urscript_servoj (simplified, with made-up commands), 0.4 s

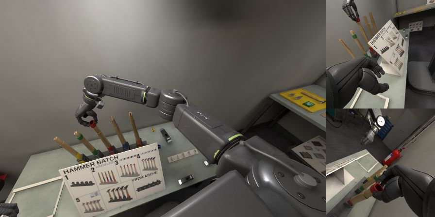R joints 80 1 -72 59 93 -69 -34, 553 134 364, -3 -1 -100, 5 100 -1, 16, tips 13 23 105, 20 52 105, 5 51 106, -9 36 47, -18 35 42. L joints 16 90 -44 88 136 -67 -70, 341 444 236, -34 -18 -92, -57 82 4, 23, tips 13 -21 105, 20 -58 105, 5 -57 105, -8 -34 55, -18 -33 49. Torso joints 808. Base. Head -25 44. Camera 128 -32 762, 65 -31 -70, -43 -90 0
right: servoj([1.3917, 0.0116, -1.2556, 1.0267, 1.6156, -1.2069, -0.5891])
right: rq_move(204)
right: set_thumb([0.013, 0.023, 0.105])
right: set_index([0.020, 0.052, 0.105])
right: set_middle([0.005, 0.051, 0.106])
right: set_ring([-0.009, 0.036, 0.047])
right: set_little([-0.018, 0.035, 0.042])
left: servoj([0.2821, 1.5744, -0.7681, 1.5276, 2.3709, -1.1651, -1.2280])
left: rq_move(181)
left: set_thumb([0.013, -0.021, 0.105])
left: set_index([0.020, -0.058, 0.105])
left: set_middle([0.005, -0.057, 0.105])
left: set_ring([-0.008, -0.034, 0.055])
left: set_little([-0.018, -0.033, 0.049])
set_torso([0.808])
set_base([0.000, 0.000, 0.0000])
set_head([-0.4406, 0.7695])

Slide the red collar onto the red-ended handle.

right: servoj([1.3693, 0.0131, -1.2620, 1.0269, 1.6031, -1.1908, -0.5979])
right: rq_move(253)
right: set_thumb([0.013, 0.033, 0.102])
right: set_index([0.019, 0.048, 0.104])
right: set_middle([0.005, 0.045, 0.103])
right: set_little([-0.018, 0.034, 0.043])
left: set_thumb([0.013, -0.022, 0.105])
set_base([0.000, 0.000, 0.0003])
